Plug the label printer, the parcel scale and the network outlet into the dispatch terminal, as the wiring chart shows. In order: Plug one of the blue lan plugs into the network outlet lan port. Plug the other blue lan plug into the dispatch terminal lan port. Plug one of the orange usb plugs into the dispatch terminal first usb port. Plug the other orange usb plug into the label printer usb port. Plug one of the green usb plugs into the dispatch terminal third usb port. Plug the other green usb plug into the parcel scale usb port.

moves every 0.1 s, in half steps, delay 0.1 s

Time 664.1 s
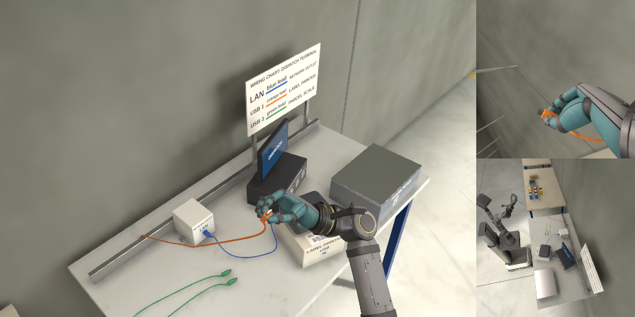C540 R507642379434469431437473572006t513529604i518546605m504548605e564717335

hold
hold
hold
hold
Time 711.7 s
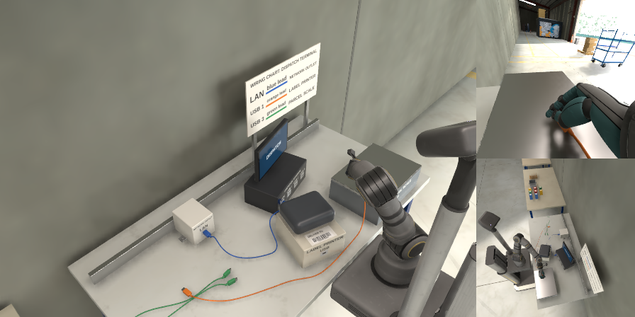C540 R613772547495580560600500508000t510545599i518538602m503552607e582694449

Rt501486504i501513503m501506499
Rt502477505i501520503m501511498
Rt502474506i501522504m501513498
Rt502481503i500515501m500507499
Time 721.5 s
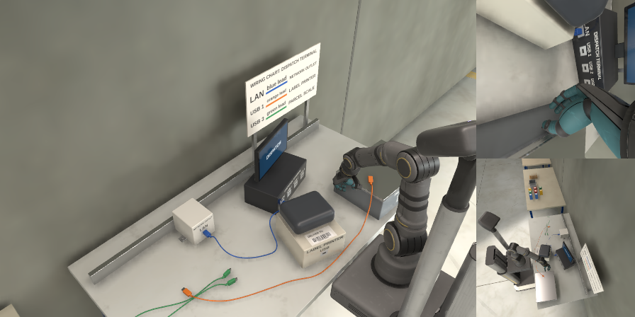C540 R592781539556580522419546538028t512519604i518559606m503560605e611686461

R501464501
hold
hold
hold
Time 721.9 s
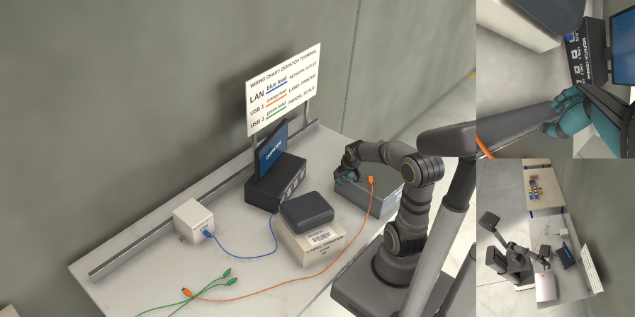C540 R592774539554581522418545537033t513517604i518562605m503562605e612686457

hold
Rt500499500i500501500
Rt500494501i499508501m500492496
Rt500484501i497517501m501482483
Rt500477499i496521499m501476467
Rt500479498i496518498m501483463
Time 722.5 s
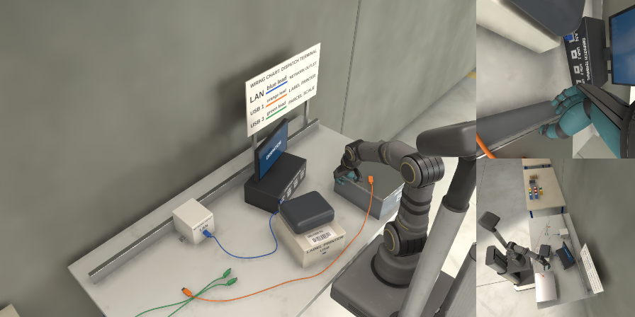C540 R592773539554581522419545537039t513511605i517571606m504553600e612686457

Ri498511498m501494476
Ri499505499
Rm501500496
hold
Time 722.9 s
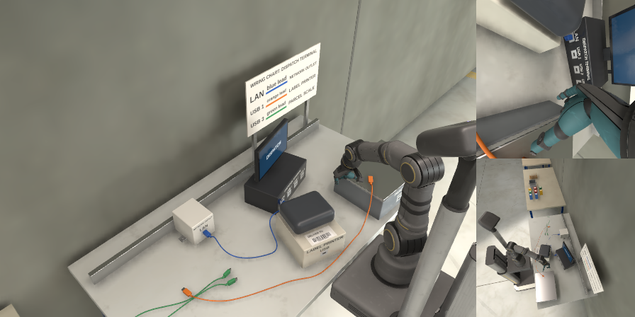C540 R592773539554581522419545537061t512490603i513589604m505537564e612686457

R511488509500496506500t500508500i499495501
R534464523501490516500t500511496i499490498
R564446531504482529500t500513493i500488494
R586438532511474542500t500513488i500487487
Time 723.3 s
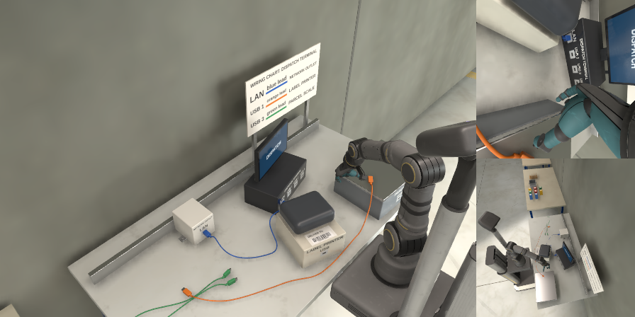C540 R596770541549584524415540533044t513501601i513578603m506537562e613686455

R595446527518470546500t501512490i501489489
R593460515525470548500t501511493i501490493
R580482508528474542500t500501499i500501500
R565504500525480537500t500507498i500493498m500500499
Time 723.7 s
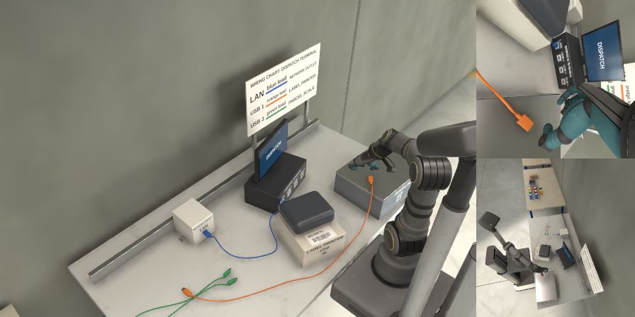C540 R609763544522590538403514522026t514513591i513566592m506537562e616686452

R547524498520486525500t500502499i500498499m499500500
R528540498514492515500t500505498i501494497m500500499
R514540501t500499500i500499500m500500501
R504530499503498503500t500499500i500498500
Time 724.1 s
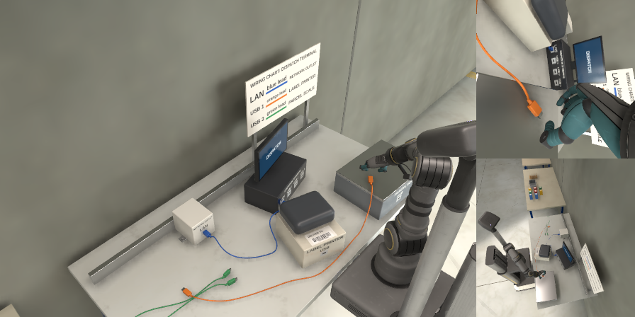C540 R615768544509588547401501517020t513517590i514562590m505537561e617686456

Rt500504499i501494499m500500499
R500506500t500499500i500499500m499500500
Rt500500501i499502501m500500501
Ri499504501m500500501
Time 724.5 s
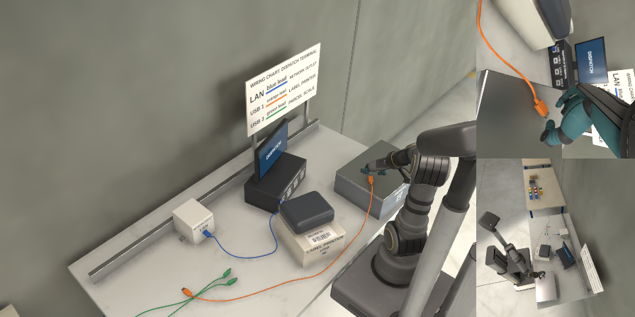C540 R615770544508588547401500516019t513517590i514560591m505537562e617686457

hold
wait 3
R491510502500486500500t501506499i501495500
R486522505500472500500
R484534509500466500500
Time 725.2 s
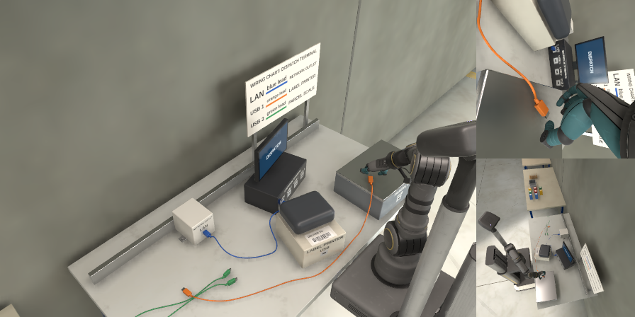C540 R614770544507588547401500513017t514519591i514560591m505537562e617686459

R487538509500470500500t500502500i500495500
R493534507500480500500
R497526506t500501500i500495500
Rt501502500i501495500
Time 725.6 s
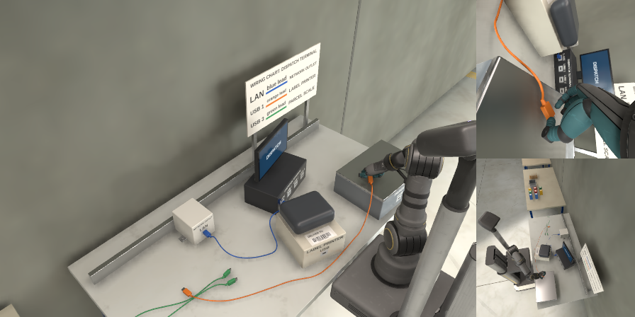C540 R612776545500588548400500498011t514523590i515555591m505537562e616687467

Rt501503500i501495500
Rt500503500i500495500
Rt500501499i500499499
Rt500505498i501495497m500500498
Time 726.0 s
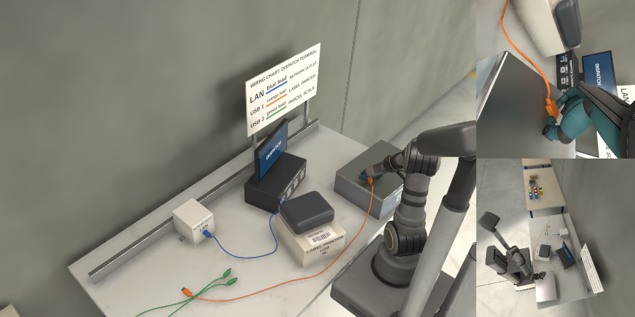C540 R612777545499588548400500497007t515524591i515551592m505537562e616688468

Rt501510495i502491494m500500497
Ri502490495
Rt501511495i502489495m500500497
hold
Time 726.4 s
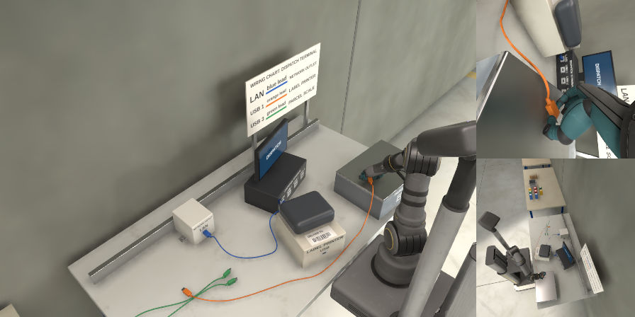C540 R612777545499588548400500497006t515525590i515551591m505537560e616688468

Rm500500497
hold
hold
R496478498501498499500t502518491i503484490m500500498
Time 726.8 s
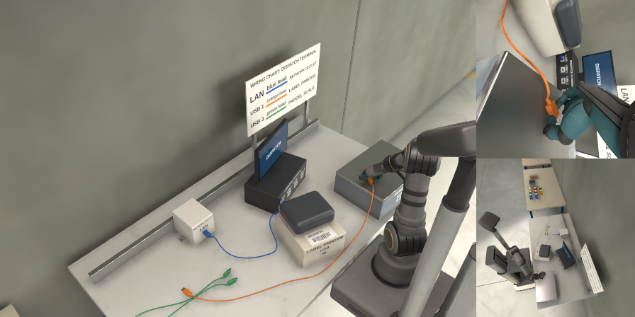C540 R612777545499588548400500497006t515525590i516550592m505537556e616688468

R488454492504496496500t503523486i504479485m500500498
R464432476512492489500t503524485i505479484m500500498
R435426459521488478500t503525484i505478483m500501498
R402438452524482464500e503498364
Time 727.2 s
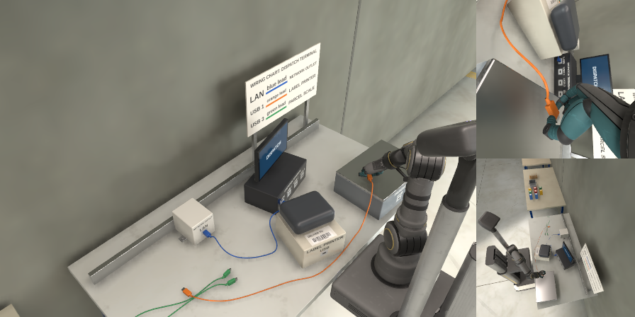C540 R608769543501585552400505494006t515525591i515550592m505537554e617686457

R376454456522478453500
R361478481511474444500
R350496508500472443500
R347518534491466451500
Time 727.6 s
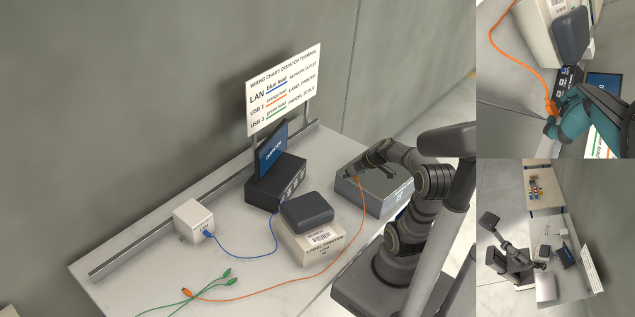C540 R589763538517578560407533483006t515526591i515550592m505538553e615686446

R348538550482462462500
R355560554477456478500
R365578553474452489500
R381588541471448504500
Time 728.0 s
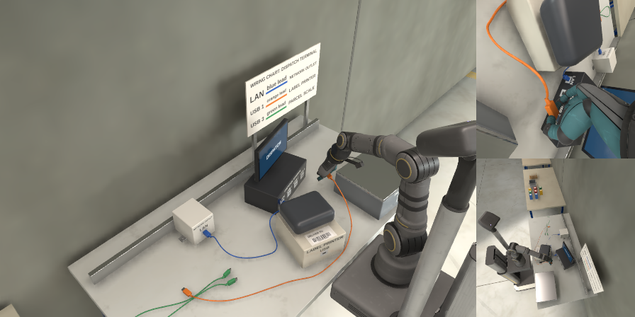C540 R569769544519580556419545463006t515526591i515550592m505538553e610686462

R400586527471446516500
R423572508472446528500
R445552493473448538500
R465534480474452543500
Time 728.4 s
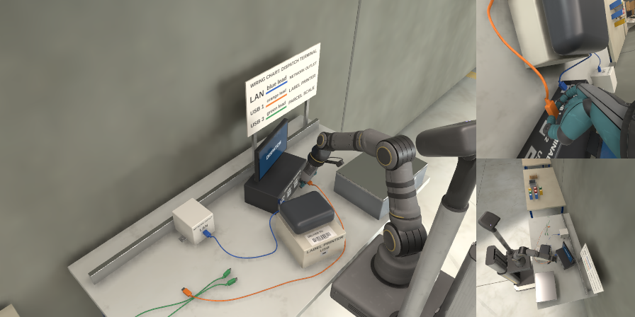C540 R552782548499589546431532436006t515526591i515550592m505538553e604694484

R479524474477458546500
R490530471481464542500
R494542473484470536500
R498554480489478526500
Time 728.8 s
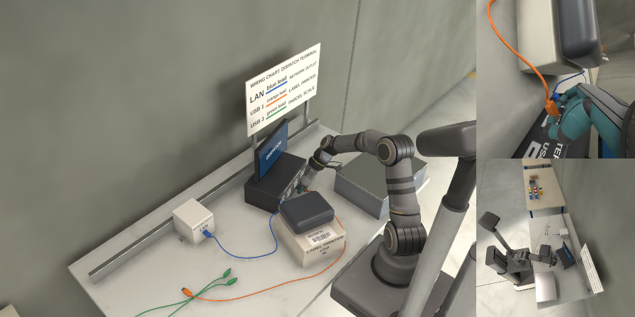C540 R548788543467589530444507417006t515526591i515550592m505538553e609701495

R499558487494484517500
R500542494
R500524497
hold
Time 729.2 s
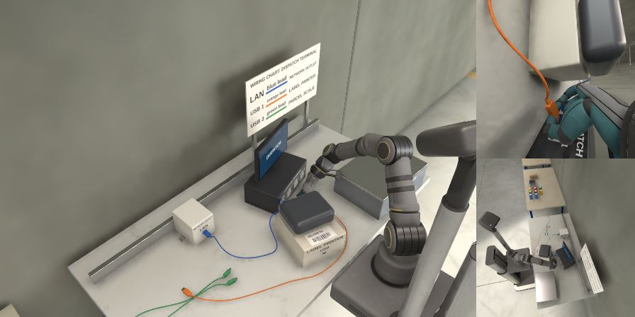C540 R547795541458587525450500413006t515526591i515550592m505538553e610706500

hold
hold
hold
R501516504499512499500
R502532509499522499500
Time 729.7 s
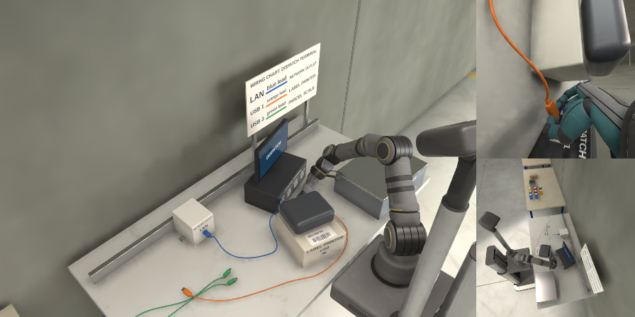C540 R547796541458588525449500414006t515526591i515550592m505538553e610706500

R502546511499530499500
R502548511499532499500
R504540510500526500500
R503530506500520500500
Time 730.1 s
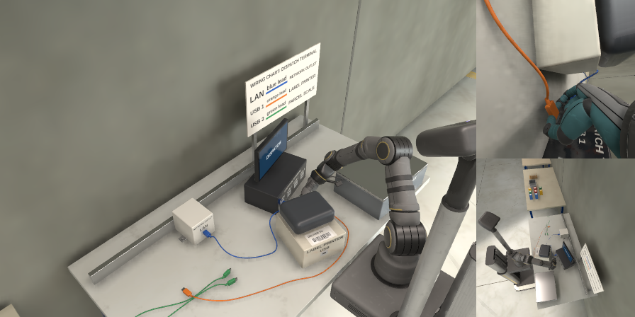C540 R548802543463588530438500422006t515526591i515550592m505538553e611707502

R501516504500512500500
hold
hold
hold
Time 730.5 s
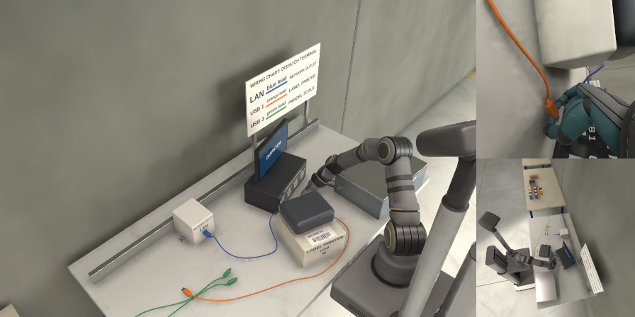C540 R548805543465588532432500426006t515526591i515550592m505538553e611708503

Rt502520488i503482488
R500500500501500501500t501507497i501493497
Rt500499500i500501500
Rt500498500
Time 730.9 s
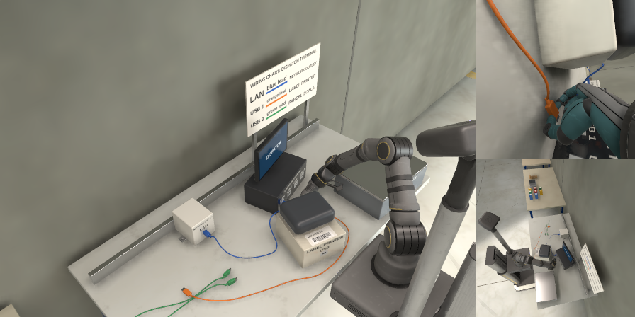C540 R548805543465588532432500426006t515525591i516550592m505538553e612708503

Rt500498500i500502500
Rt500497500i500502500
R503498497501500501500t500494500i499506499m500500501
R506498495504500504500t499491499i498510499m500499504
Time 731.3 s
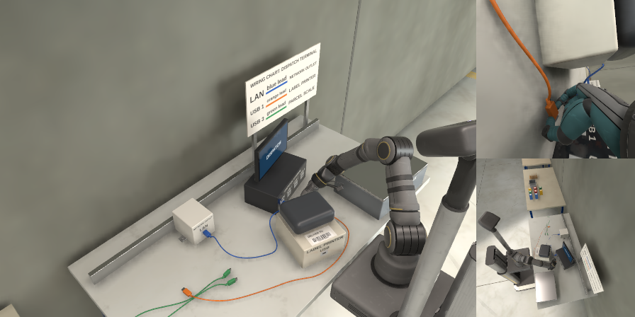C540 R548805543464588533432500426012t515521591i515554592m505538553e612708503

R510500491507500507500t499495499m500500505e527498497
R510500491508500509500i499505500m500500505e534500499
R509500492m500500505e535502500
R506498495504500504500m500499504e528502501
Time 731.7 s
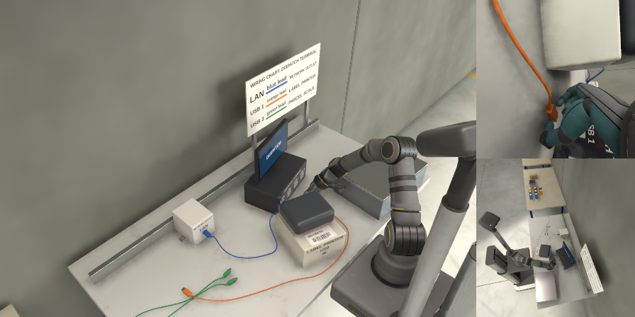C540 R549805542461585535432500426021t514516590i514562591m505537559e615708502

hold
hold
hold
hold
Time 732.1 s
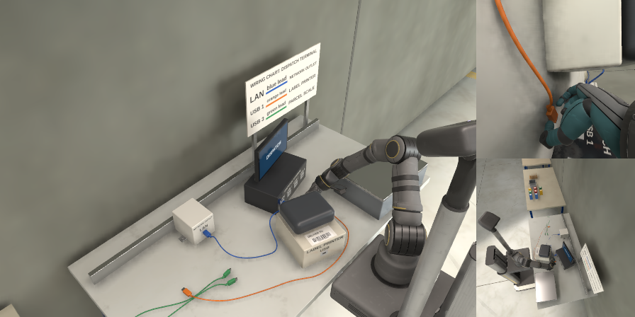C540 R550805542460584537432500426020t514516590i514562591m505536562e618708502

R501502499500490500500e504510507
R503502500500480500500e508518515
R503504500500474500500
R503502503500474500500e506522516
R501502501500482500500
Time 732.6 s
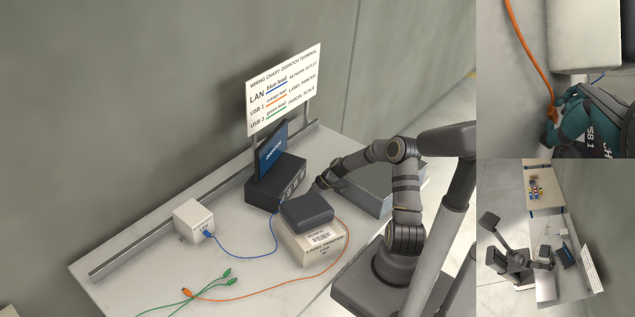C540 R550805542458584534438500421020t514516590i514562591m505536562e619710504

hold
R500500500500496500500
hold
hold
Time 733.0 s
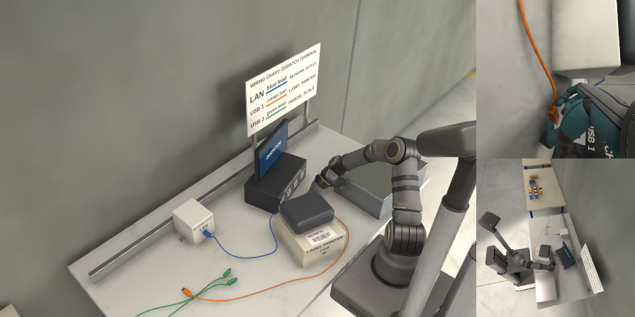C540 R550805542455584530444500417021t514516590i514562591m505536562e620712505

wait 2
Rt500505500i500495500
hold
Ri501495500
Ri501495500
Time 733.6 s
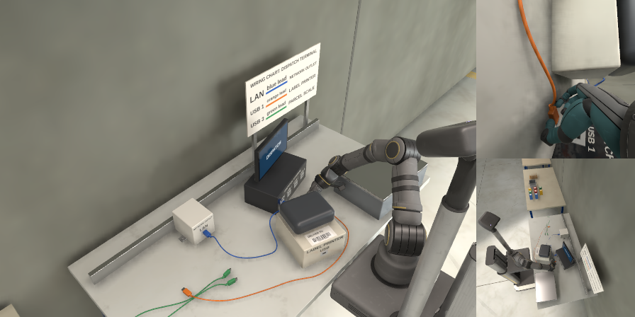C540 R550805541455584530445500417015t514520590i514558591m505536562e620712505

Rt501502500i501495500
Ri500495500
Rt500503500i500495500
Rt500503500i500496500
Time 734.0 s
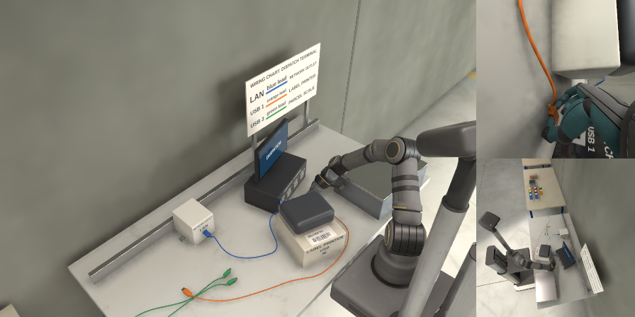C540 R550805541455584530445500417009t514523590i515552591m505536562e620712505

Rt500504500i500495500
Rt500499500i500499500
Rt501503498i501496498m500500499
Rt501508496i502492495m500500497
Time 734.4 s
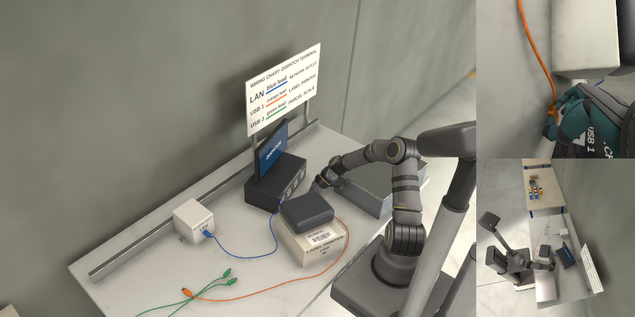C540 R550805541455584530445500417008t514523591i515551592m505536562e620712505

Rt501511495i502490494
Rt500506498i501493497m500500497
Rt500505498i501494497m500500497
Rt500503499i501496498
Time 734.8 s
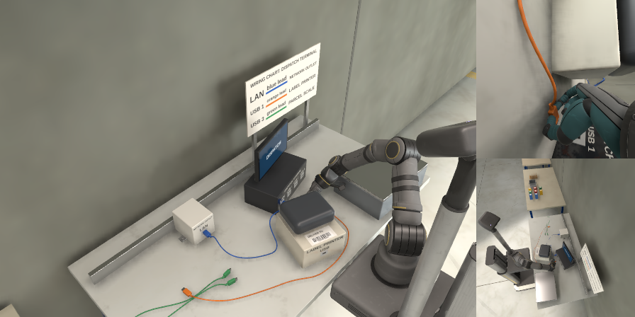C540 R550805541455584530445500417006t515525590i515551591m505536557e620712505

Rm500500497
Rt500504498i501495497
Rt500505498i501494497m500500498
Rt500506497i501492496m500500498
Rt500505498i501493497m500501498
Rt500504498i501495497
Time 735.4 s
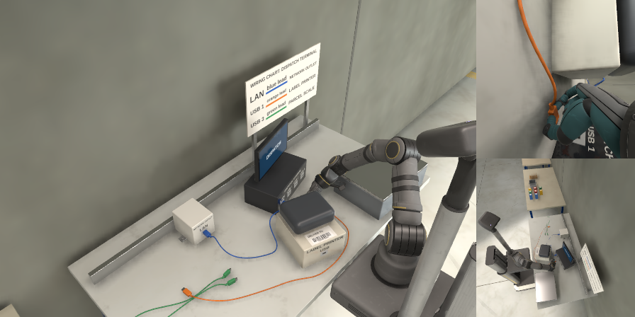C540 R550805541455584530445500417006t515525590i515551591m505537553e620712505

Rt500503499i501495498m500501499
Rt500504498i501494497
Rt500503499i501495498
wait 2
Rt500508496i501491495m500500501
Rt501514493i503486491
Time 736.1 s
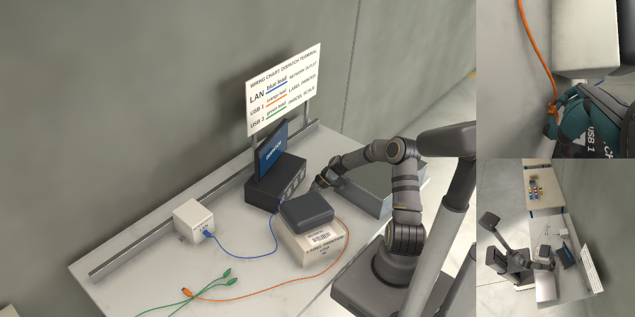C540 R550805541455584530445500417006t515525590i515551591m505538553e620712505

R497496500499500501500t501516492i503484490
R493488501496498501500t501511495i503488493m500500499e507506505
R489476502491496505500t500509496i502490494e511508506
R484464504487494507500e510510508
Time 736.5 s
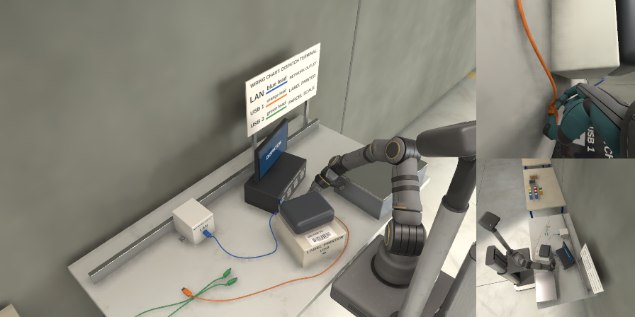C540 R549804541454584529445499416006t515525590i520550591m505538553e620712506

R481458503487494509500t501509496
R480460502485494508500
R483466502490494507500
R489476502491496505500
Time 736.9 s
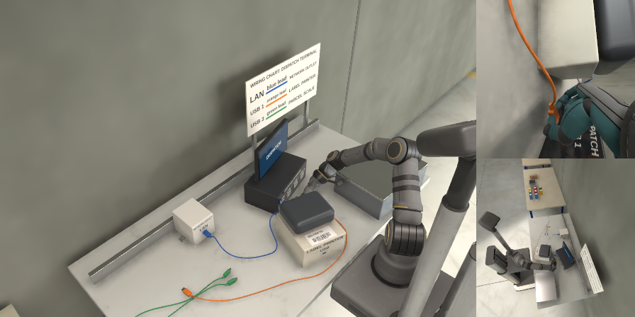C540 R547799541451584522448492415006t514525590i515551591m505538553e621713506

hold
hold
hold
hold
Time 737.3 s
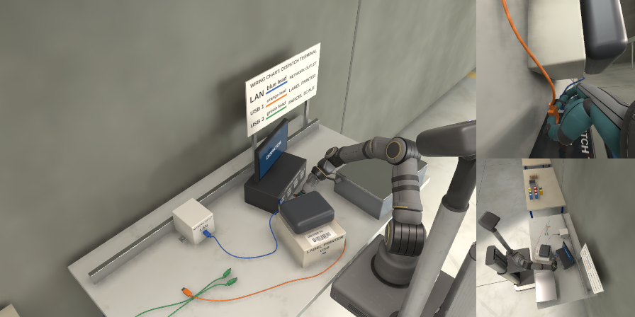C540 R545796541448584518449487415006t515525590i515551591m505538553e620714507

R494498505503490494500
R487498509505482487500
R481498515506474483500
R480500513506472483500
R482502513505478487500
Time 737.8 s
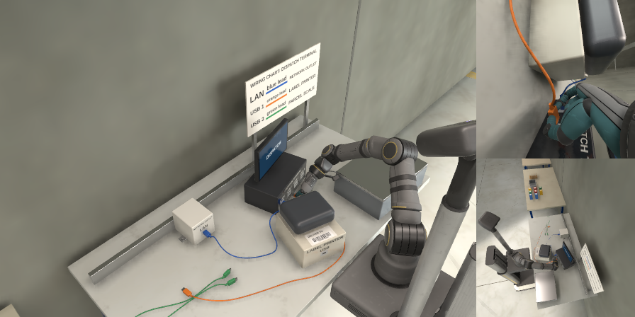C540 R544796542451586516455491411006t515525590i515551591m505538553e617715508

R487502509
R491498505
R494494503
R497498503
